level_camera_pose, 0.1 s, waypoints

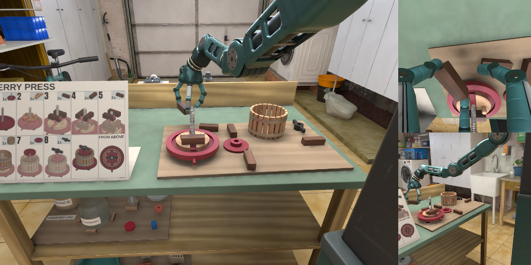R -40 343 873, -7 100 -4, 83 4 -55, 74, tips 0 -51 152, 29 17 151, -45 26 152. Base. Camera 458, 0 47 88, 100 0 0
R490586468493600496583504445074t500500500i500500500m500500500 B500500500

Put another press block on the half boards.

R490582468493600498583505445060t500511499i499500500m515492498 B500500499
